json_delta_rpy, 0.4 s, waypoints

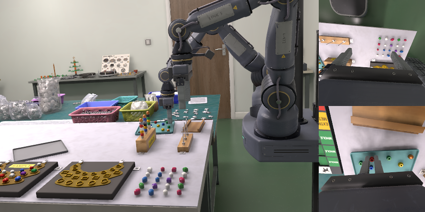R 515 -172 883, 0 0 -100, -15 99 0, 12. L 363 330 1079, 0 0 -100, 0 100 0, 110. Base. Camera 208 1390 1297, 22 -95 -21, -98 -20 -8

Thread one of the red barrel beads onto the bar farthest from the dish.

{"right": {"position": {"x": -15.0, "y": 47.3, "z": 32.9}, "rotation": {"roll": 0.1, "pitch": -0.2, "yaw": -0.6}, "grip": 0.00}, "left": {"position": {"x": -0.1, "y": 0.0, "z": 0.0}, "rotation": {"roll": 0.0, "pitch": -0.1, "yaw": 0.0}}, "base": {"forward": 0.5, "left": -0.5, "turn_left": 0.0}}
